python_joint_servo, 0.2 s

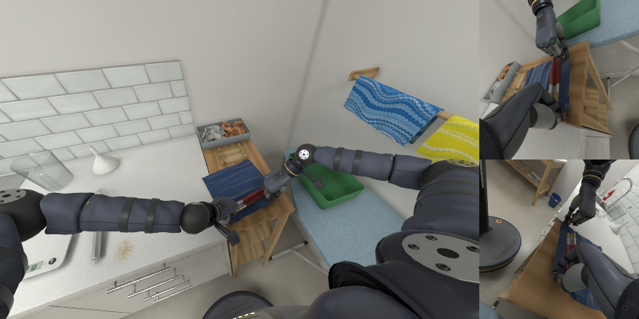R joints 51 70 -74 105 108 -55 -70, 412 -269 931, 0 0 -100, 2 100 0, 0, tips 16 41 123, 16 54 124, 7 45 63, -10 43 56, -22 42 51. L joints 80 16 -114 114 32 -51 70, 386 -82 930, 0 -1 -100, -60 80 -1, 0, tips 14 -40 125, 17 -51 126, 6 -45 63, -10 -43 56, -22 -41 51. Torso joints 798. Base. Head -20 46. Camera 126 -28 1511, 66 -24 -72, -34 -94 0
right.servo_j([0.888, 1.230, -1.291, 1.835, 1.885, -0.953, -1.216])
right.gripper.move(0.000)
right.move_thumb(0.016, 0.041, 0.123)
right.move_index(0.016, 0.054, 0.124)
right.move_middle(0.007, 0.045, 0.063)
right.move_ring(-0.010, 0.043, 0.056)
right.move_little(-0.022, 0.042, 0.051)
left.servo_j([1.393, 0.277, -1.984, 1.993, 0.561, -0.896, 1.219])
left.gripper.move(0.000)
left.move_thumb(0.014, -0.040, 0.125)
left.move_index(0.017, -0.051, 0.126)
left.move_middle(0.006, -0.045, 0.063)
left.move_ring(-0.010, -0.043, 0.056)
left.move_little(-0.022, -0.041, 0.051)
torso.move(0.798)
base.move(0.000, 0.000, 0.000)
head.move(-0.350, 0.797)

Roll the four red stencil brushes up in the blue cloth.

right.servo_j([0.864, 1.276, -1.297, 1.898, 1.858, -0.886, -1.147])
right.move_thumb(0.020, 0.070, 0.108)
right.move_index(0.022, 0.027, 0.108)
right.move_ring(-0.011, 0.043, 0.056)
left.servo_j([1.397, 0.284, -1.988, 1.995, 0.564, -0.882, 1.206])
left.move_thumb(0.020, -0.077, 0.105)
left.move_index(0.024, -0.016, 0.105)
left.move_little(-0.021, -0.041, 0.051)
